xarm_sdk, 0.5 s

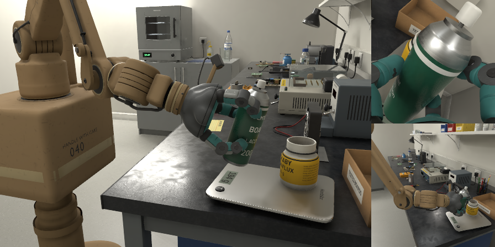R 712 -262 139, 93 11 -35, 12 -99 0, 60, tips 0 -47 119, 32 19 118, -32 18 118. Camera 778 -819 309, -30 91 -29, 95 30 -2
arm.set_servo_cartesian([712.4, -262.5, 138.9, 179.3, -69.6, 7.7])
arm.set_gripper_position(386)
arm.move_thumb(0.0, -47.4, 119.4)
arm.move_index(32.4, 18.7, 117.9)
arm.move_middle(-31.9, 18.4, 118.0)

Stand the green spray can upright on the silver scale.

arm.set_servo_cartesian([741.9, -302.2, 118.6, 178.7, -85.1, 11.3])
arm.set_gripper_position(291)
arm.move_thumb(0.0, -28.3, 113.2)
arm.move_index(28.5, 5.8, 113.6)
arm.move_middle(-26.9, 4.4, 113.0)
